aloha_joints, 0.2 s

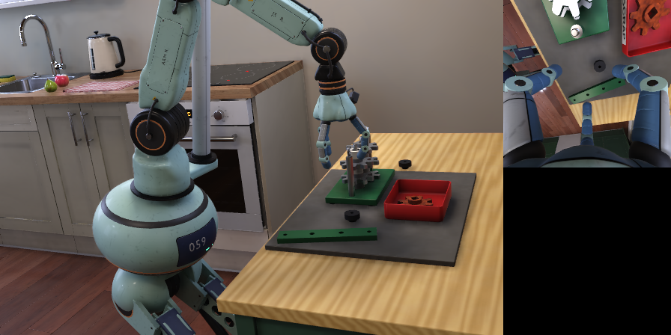R joints -21 7 110 -5 53 54, 380 148 162, 0 1 -100, 86 -51 -1, 84, tips 0 -50 147, 43 25 146, -43 25 147. Torso joints 161. Base. Camera 1054 -973 587, -61 73 -31, 79 60 -12
[-0.368, 0.116, 1.928, -0.080, 0.918, 0.948, 0.59, 0.000, -0.050, 0.147, 0.043, 0.025, 0.146, -0.043, 0.025, 0.147, 0.161, 0.000, 0.000, 0.000]

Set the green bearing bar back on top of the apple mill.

[-0.257, 0.156, 1.972, -0.065, 0.824, 1.008, 0.59, 0.000, -0.050, 0.146, 0.043, 0.025, 0.146, -0.043, 0.025, 0.147, 0.161, 0.000, 0.000, 0.000]
